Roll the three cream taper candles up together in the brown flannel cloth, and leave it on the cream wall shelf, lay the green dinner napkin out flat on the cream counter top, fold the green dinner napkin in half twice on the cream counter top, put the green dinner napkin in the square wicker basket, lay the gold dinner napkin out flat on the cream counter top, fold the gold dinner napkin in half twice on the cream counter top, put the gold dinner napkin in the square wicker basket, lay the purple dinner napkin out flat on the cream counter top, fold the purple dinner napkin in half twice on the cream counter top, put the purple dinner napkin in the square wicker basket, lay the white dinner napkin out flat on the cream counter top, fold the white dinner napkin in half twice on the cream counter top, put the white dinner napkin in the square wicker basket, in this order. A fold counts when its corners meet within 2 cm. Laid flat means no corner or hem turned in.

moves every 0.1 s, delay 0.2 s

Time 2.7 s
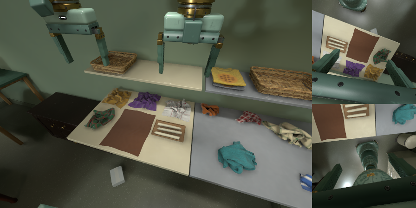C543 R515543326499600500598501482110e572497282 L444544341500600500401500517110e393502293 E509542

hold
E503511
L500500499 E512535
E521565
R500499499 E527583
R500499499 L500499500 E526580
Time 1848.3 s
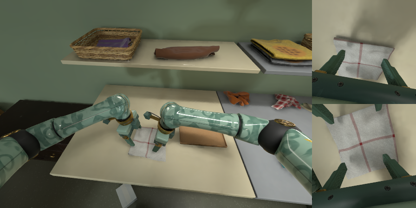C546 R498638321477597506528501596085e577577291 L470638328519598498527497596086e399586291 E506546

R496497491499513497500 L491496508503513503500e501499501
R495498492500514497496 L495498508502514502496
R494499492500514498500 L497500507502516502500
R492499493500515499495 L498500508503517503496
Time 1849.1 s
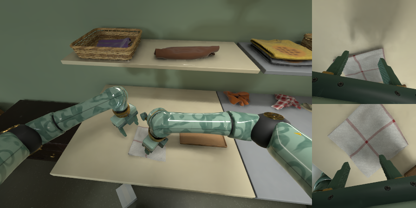C546 R493636314487598512565499576069e570574294 L464636335510599498566494575070e400584294 E506546

R488499495500517498500 L499500507503518503500
R488499496500516499500 L500499506502517502500
R487500498500514500500 L501500504502516502500
R487501498500513500497 L502501503501514501496
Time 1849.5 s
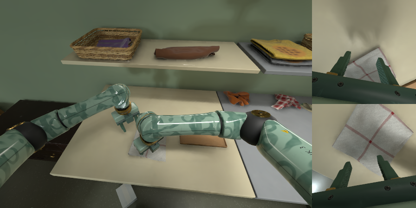C546 R487636312493599514583498556060e562573295 L464636339506600499585495553061e403583296 E506546

R487501498500513500500 L503502501501514501500
R487501499501512500500 L505503501501514501500
R486502499501512501500 L507505501501514501500
R485503499500512501500 L508505501501514502497
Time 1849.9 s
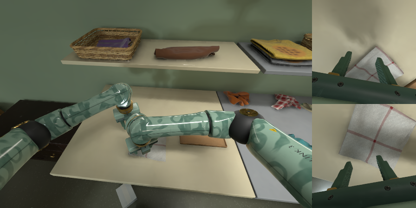C546 R482636311496599515593498538057e555572296 L465637340504600499595496532057e405584297 E506546

R485504499500512501500 L508505501501513502500
R485504499501512501496 L508505500500512501500
R486503500501512501500 L508505500500512501500
R487503500500511501500 L507505500501511501496
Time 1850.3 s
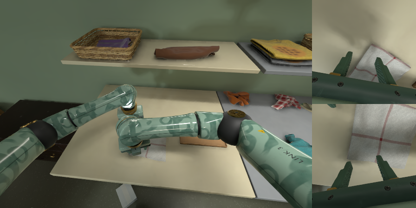C546 R475638311498599516598499520057e547573295 L468639341502600500599498511054e409585298 E506546

R488503499500510500500 L505504500501510501500
R490503499501510500500 L505502499501509500500
R491503500501509501500 L503501500501506500500
R493502500500508501497
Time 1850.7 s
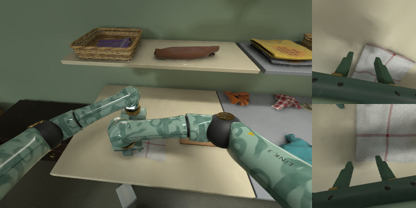C546 R470639311500599517600499503053e540574294 L471641341500600500600500494050e412586299 E506546

R496501500500506500500
R498500499501505500500 L500499500500500500500
hold
R500500500 L500499499
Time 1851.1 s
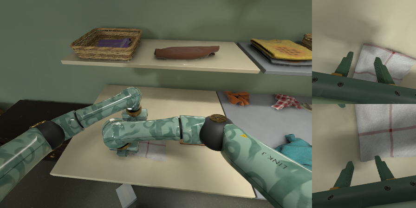C546 R467641311502599517600500491050e536574293 L472642341500600500599500489050e413586299 E506546

hold
hold
hold
L500500500
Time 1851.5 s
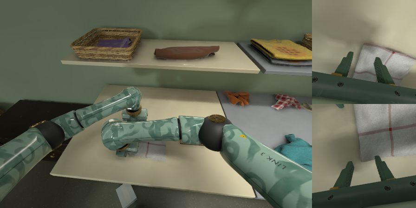C546 R466641311502598518599500489050e535574293 L472641341500600500599500489050e413586299 E506546

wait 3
R502499499500500500495 L499499499500496500496
R503499499499500500490 L498498500500491500492
R506500499 L496498500500488500500
R509500499500500500495 L494497500500487500496
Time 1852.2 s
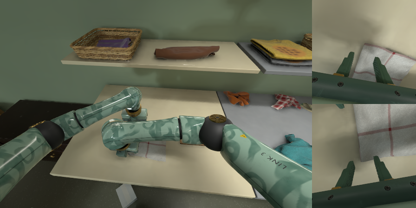C546 R467641311502598517599500488040e536574293 L471641341500600500600500493042e413586299 E506546

R512500499 L492497500500486500500
R514500499500500500496 L492496500500485500496e495500498
R516499498 L491496500499483500500
R518499498499500500495 L490496500499482500496
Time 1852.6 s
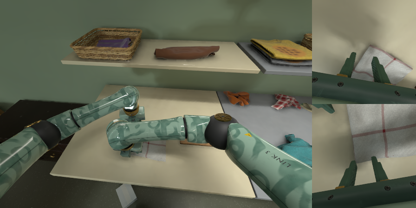C546 R471641311502599517599500489031e539574294 L468640341500600501599500513034e411585298 E506546

R519500498 L490496500500482500500
R520500498499500500495 L490496500500482500496
R521500498 L491496499500482500500
R522500498499500500495 L491496499500481500496
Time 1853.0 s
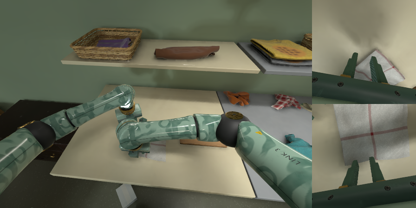C546 R479641310502599516599500489021e547574295 L464639341500600500592500539026e408585298 E506546

R522500498 L493497499500481500500
R521500499500500500496 L495498499500482500496
R521500499 L496499499500483500500
R521500498499500499496 L497499498500483500500
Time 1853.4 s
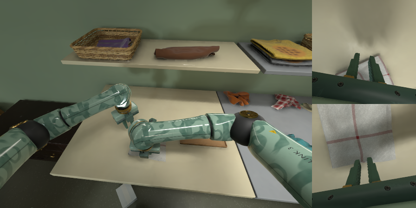C546 R488641309501599516599500489012e557574295 L461637341500600500577499564018e404583297 E506546

R519500498 L498499495500482500500
R518500499499500500500 L498499492500482499495
R516500499 L498500490501481499500
R514500499499500500493 L498500488501481499497
